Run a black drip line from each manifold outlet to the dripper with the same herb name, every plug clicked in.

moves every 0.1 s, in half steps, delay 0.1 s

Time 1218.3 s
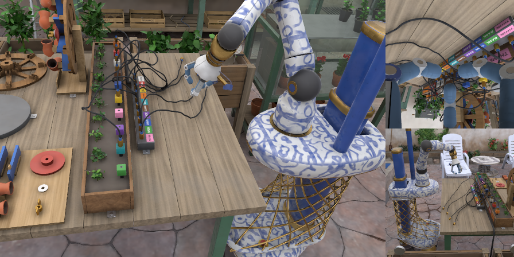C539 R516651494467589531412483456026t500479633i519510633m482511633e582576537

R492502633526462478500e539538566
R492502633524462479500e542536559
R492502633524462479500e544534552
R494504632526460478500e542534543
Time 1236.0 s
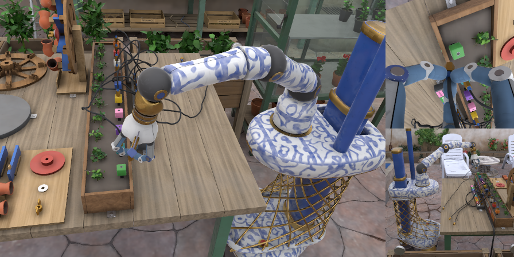C539 R474657412477597512422474557006t500487634i508506632m492505632e559600445

hold
R500498500
hold
hold
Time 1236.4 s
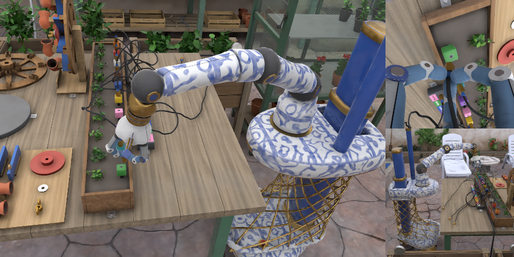C539 R471660413476597510420475555006t500487634i508506632m492505632e557602445

hold
hold
R500498503 B500501500
R499498508 B500503500
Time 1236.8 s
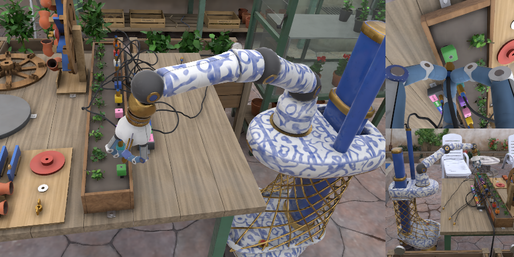C539 R471660413476597510420474555006t500487634i508506632m492505632e557602445

R498500514 B500506500
R496500518 B500508500
R494498522 B500511500
R494498525 B499513500
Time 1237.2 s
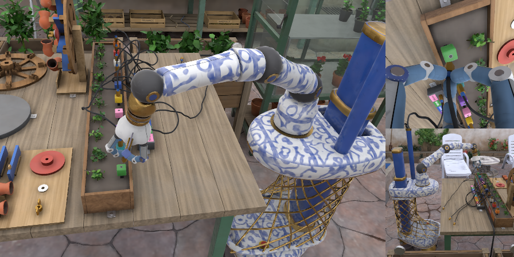C539 R470660413476597510420475555006t500487634i508506632m492505632e557600444

R495498526501500502500 B499514500
R494500529 B500514501
R493500530 B500514501
R493500528 B499513500
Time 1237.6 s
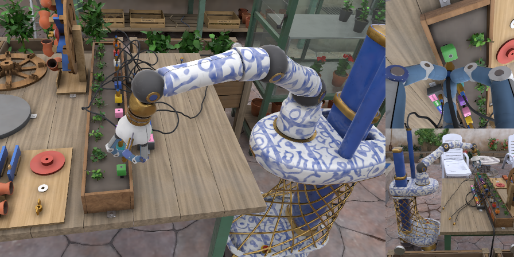C539 R471660413475596510420474554006t500487634i508506632m492505632e559597440

R495498524 B499512500
R496498521 B500510500
R496500515 B500508500
R498498511 B500505500
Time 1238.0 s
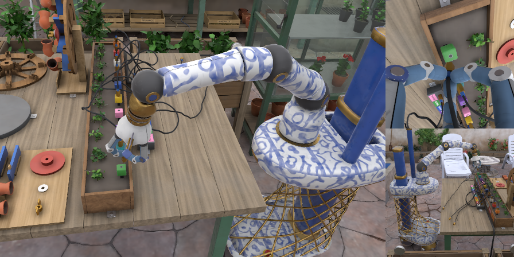C539 R470660413476596511420474554006t500487634i508506632m492505632e561595437

R499498506 B500503500
hold
hold
hold
